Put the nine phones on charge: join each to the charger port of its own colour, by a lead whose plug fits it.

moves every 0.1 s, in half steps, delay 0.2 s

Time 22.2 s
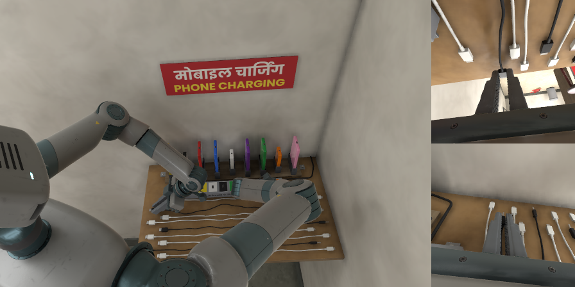C549 R569766407590543503501504400008e546676355 L425768403435576499502501400015e404665426

R479414523532508535500 L606446499504500458500e504444510
R485418529532508535500 L626452500504500458500
R489426532530510537500 L638458500504500458500
R492434534528510537500 L646464503504500460500
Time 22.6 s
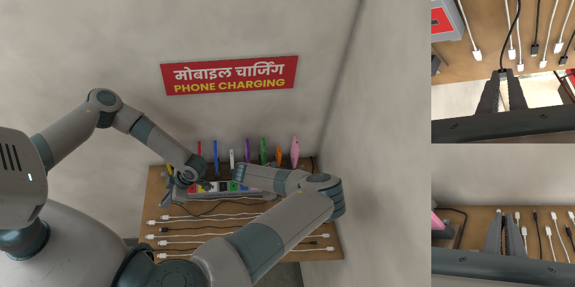C549 R566751410580559508495520402008e557663348 L439758403453588501502503400015e403655429

R494440536528510535500 L648470503504500460500
R494448538526510535500 L650474507504500462500e539496482
R496452540526512535500 L650480507504500460500e545500478
R496458540524512535500 L652484509504500460500e545502476
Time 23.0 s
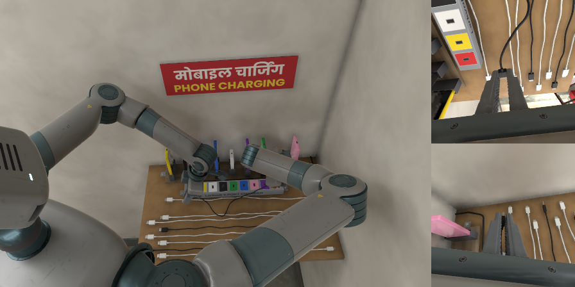C549 R565742415569571514486532406008e562658342 L460753403470596503503504400015e407653427

R498462540522514535500 L652488511504500460500e545510474
R494468542520514537500 L654490513504500460500e543518472
R494472544520516539500 L651494517504500460500e543522470
R490478546520516541500 L649498521504500458500
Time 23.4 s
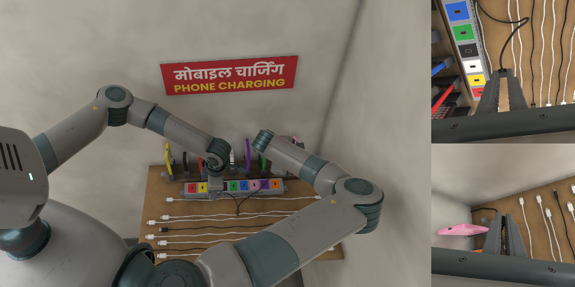C549 R565734423552583521470541414008e567653336 L489750405494600505504505400015e417653423

R488482548520518543500 L645502525506500456500
R484488547518518543500 L635504526506500456500
R480490547518518543500e498506502 L625508528504500456500
R474496545516518543500 L609512531504500456500
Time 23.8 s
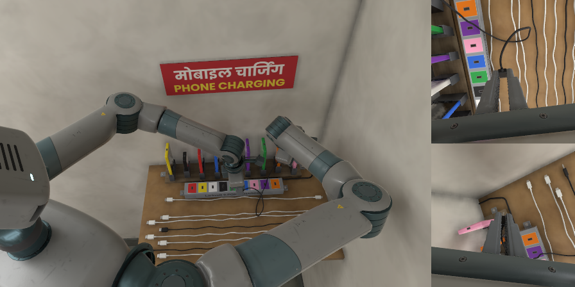C549 R564731430534590526452540422008e568653334 L513750409516598507506506400015e423658418

R470502543514520545500 L597516534504500456500
R468506541510520544500 L580518536504500454500e494552490
R466510541508520544500 L568520537504500456500
R464512538508520544500 L552522538504500456500
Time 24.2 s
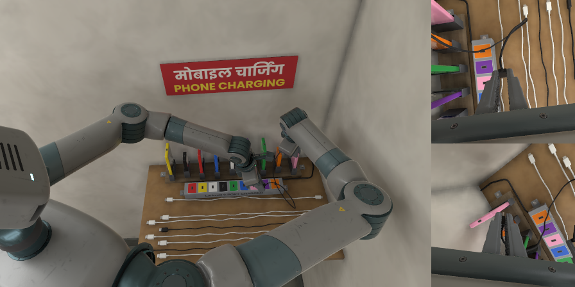C549 R560731438514594531435532431008e567655334 L532752414539592508507506400015e424665415

R462516536506520544500 L540524538504500456500
R467516533506520542500 L524524535502500458500
R469516529502518540500 L515524531502500462500
R475516523502514534500 L507520524501502468500
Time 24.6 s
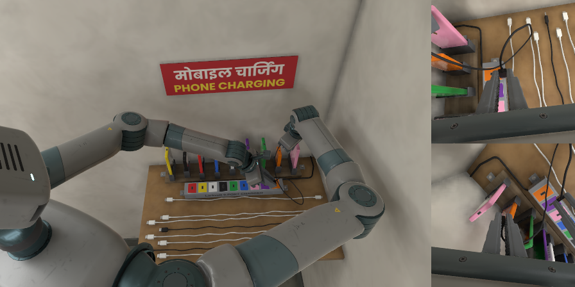C549 R555734445494594534421516440008e565660337 L542755420559580510508506401015e420674415

R479514519501510526500 L501520520501502476500
R487512515501506516500 L497516516501500484500
R489510512 L495512512
L496506508
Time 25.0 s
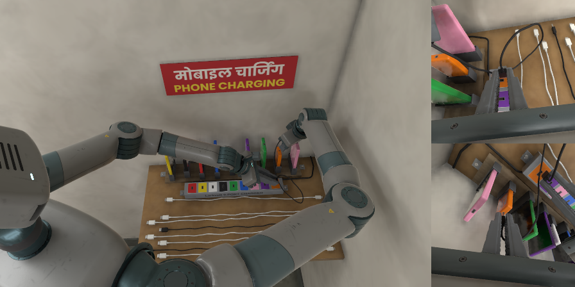C549 R551737449479591536415501447008e562665340 L544759425572568510509505401015e415682414

hold
R496498500
L496498496502500500500
hold
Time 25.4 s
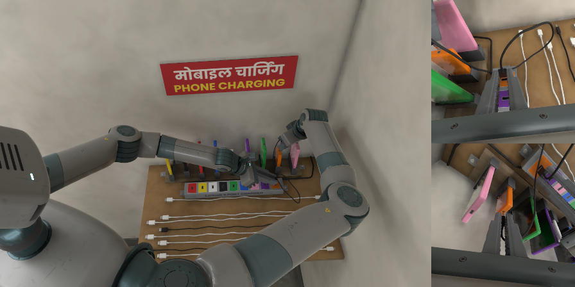C549 R550738450477591536415499447008e561665341 L543761426574567510509505401015e414684414

hold
L496496498
hold
L496498498
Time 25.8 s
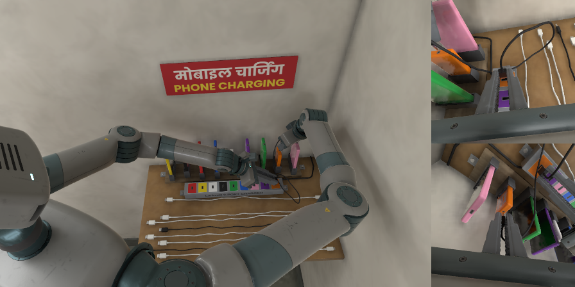C549 R550738450477591536415499447008e561665341 L543760426574567511509506401015e414684413

R496500498 L494502496496504500500
R496502498500500498500 L494504496496506500500
R496506500 L494506498
R496508500 L494508498498502500500
R496514498 L494512498
R496516498 L494516496e512502491
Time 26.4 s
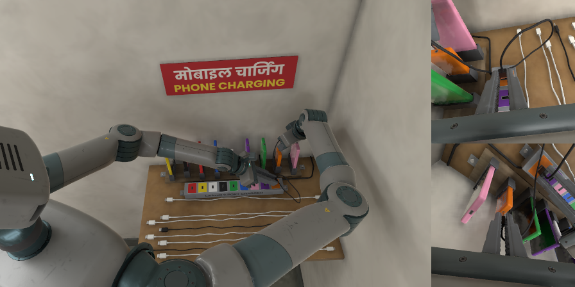C549 R550739450478591536415500447008e561666341 L543762426574567508507504400015e415683414

R496514496 L494514496
hold
hold
R500510498
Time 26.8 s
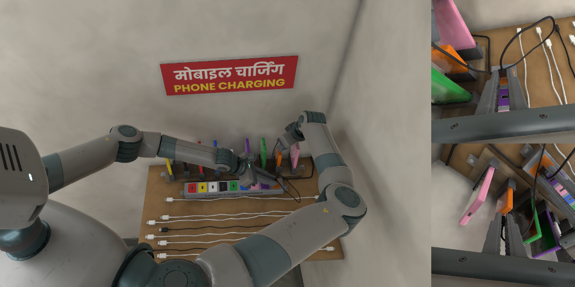C549 R550740450478590537415501447008e561667341 L543763426575566508507504400015e416683413

hold
hold
hold
R498512496 L494516496
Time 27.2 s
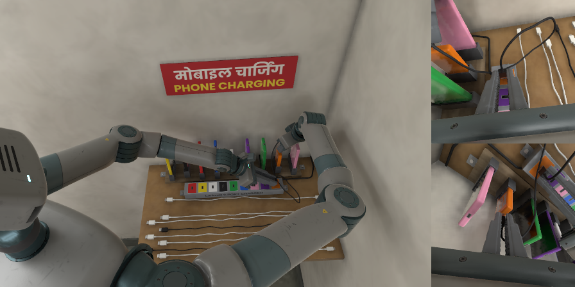C549 R550741451478590537415500448008e560667341 L543763426575566507507504400015e415683413

R498520496 L494522496
R498528496 L492528496
R498534496 L492532496
R500534496 L492532498
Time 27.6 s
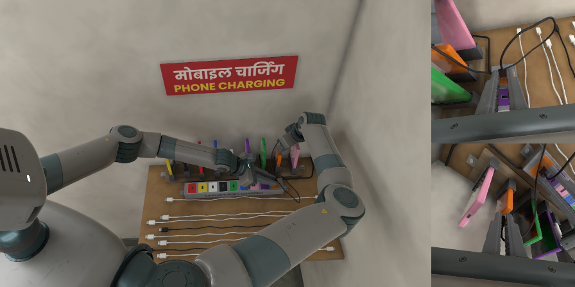C549 R550742451478590537415501448008e560668341 L543763426575565508507504400015e416683413

hold
hold
hold
R498512496 L494512496
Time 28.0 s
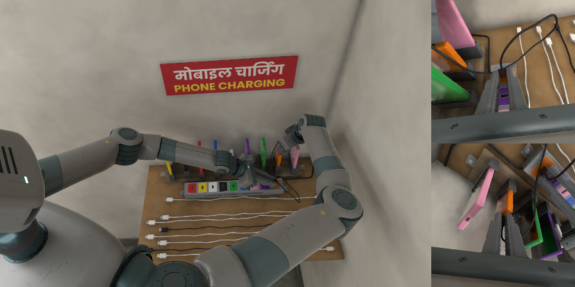C549 R550743451477590538415501448008e560669342 L543764426576565508507504400015e416684412

R498502496e498492508 L494502496
R498498496e500488508 L494496496
R498494496 L494492496
hold
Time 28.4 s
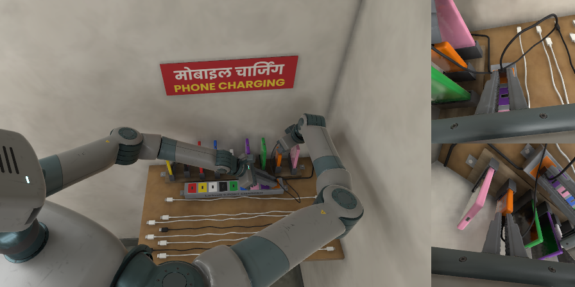C549 R550743451478590537415500447008e560668342 L543764426575566508507504400015e416684412

L494492496
hold
hold
R496494496
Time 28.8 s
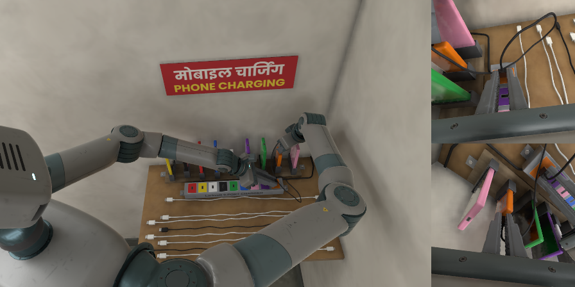C549 R550743451478591536415500447008e560667341 L543764426574567507507503400015e416683413

hold
R496496496 L494494496
R496498496500502500520 L494498496500500500517
hold
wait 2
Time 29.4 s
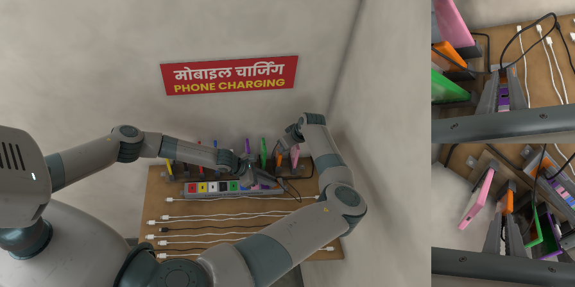C549 R550743450478591536415500448027e561667341 L543764426574567507507503400032e416683413

L496496496
R498492492 L492488496
R501480480500498498500 L486474495
R506464458500496494500 L472452493500500504500
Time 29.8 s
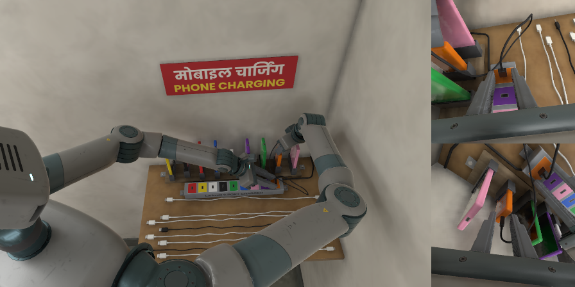C549 R550743450478591536414500448028e561667341 L543764426574567507507503400032e416683413

R509452438499494486500 L458432488500500510500
R512450422497490476500 L443426485499500524500e476420547
R512454418498484466500 L433428483498500534500
R512466418496480460500 L423440483498500542500
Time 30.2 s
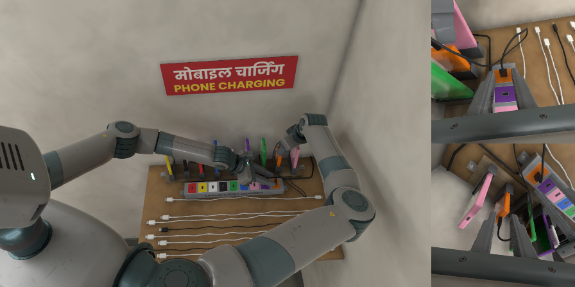C549 R552738444481592536416504446028e566663333 L539757426572569507507503400032e410677419

R512478422494478458500 L413452484498500546500
R509486428490478456500 L405464484498500548500
R509494434488478455500 L397470483498500548500
R509500442486478455500 L387480483496502548500e497434514
